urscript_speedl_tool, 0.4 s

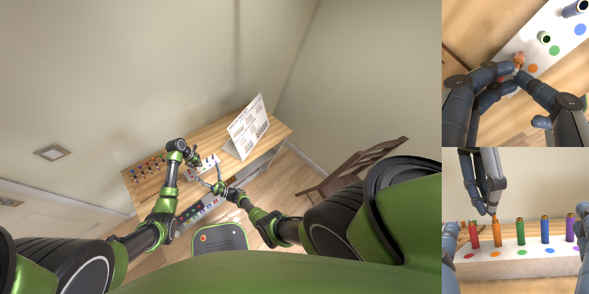R -82 840 360, -58 -26 77, 80 0 60, 126, tips 0 -75 146, 12 74 147, -12 74 147. L -167 822 396, -10 99 12, 97 12 -23, 0, tips 0 7 145, 12 -9 146, -12 -4 145. Base. Camera 939, 0 84 54, 100 0 0

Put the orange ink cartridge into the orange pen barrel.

speedl(in_tool([0.000, 0.000, 0.000, 0.00, 0.00, 0.00]), a=5) # right
rq_move(0) # right
set_thumb([0.000, 0.000, 0.000]) # right
set_index([0.000, 0.000, 0.000]) # right
set_middle([0.000, 0.000, 0.000]) # right
speedl(in_tool([-0.001, 0.003, 0.021, 0.00, 0.02, 0.00]), a=5) # left
rq_move(255) # left
set_thumb([0.000, 0.006, 0.005]) # left
set_index([0.000, -0.011, 0.007]) # left
set_middle([0.000, 0.000, 0.000]) # left
set_base([0.000, 0.000, 0.000])
